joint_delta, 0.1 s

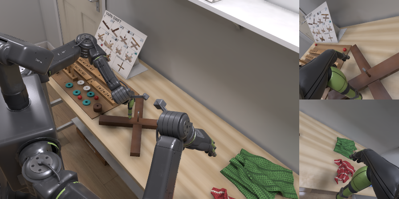R joints 89 65 -51 111 -103 99 -140, 459 -316 366, 0 0 -100, 100 0 0, 96, tips 15 -12 123, 21 106 124, 4 106 125, -13 107 122, -28 104 102. L joints 94 28 -109 111 58 -102 146, 481 159 120, 14 -1 -99, -50 -86 -7, 96, tips 15 12 123, 23 -103 125, 6 -106 126, -10 -39 70, -21 -38 63. Torso joints 419. Base. Camera 74 -659 1023, 39 63 -67, 89 -45 9

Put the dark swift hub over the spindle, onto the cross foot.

Lt500500500i500497499m500500500r500500497l500499497 B500500500
